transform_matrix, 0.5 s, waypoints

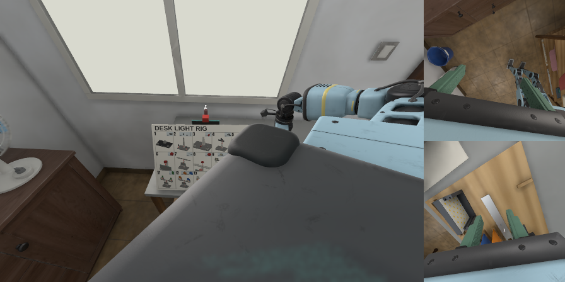R 202 -667 937, 0 0 -100, 39 -92 0, 47. L 347 479 1215, 0 0 -100, 0 -100 0, 110. Base. Head -49 43. Camera 77 -62 1441, 48 -55 -68, -75 -66 0
right matrix: 0.922 0.387 -0.001 0.202 0.387 -0.922 -0.003 -0.667 -0.002 0.002 -1.000 0.937; gripper: 0.047
left matrix: 1.000 0.002 0.002 0.347 0.002 -1.000 0.001 0.479 0.002 -0.001 -1.000 1.215; gripper: 0.110
base: 0.000 0.000 0.000
head: -0.850 0.751

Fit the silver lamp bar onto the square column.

right matrix: 0.799 0.601 0.000 0.135 0.601 -0.799 -0.001 -0.695 -0.001 0.001 -1.000 0.883
left matrix: 1.000 0.002 0.001 0.347 0.002 -1.000 0.002 0.479 0.001 -0.002 -1.000 1.215
head: -0.849 0.751
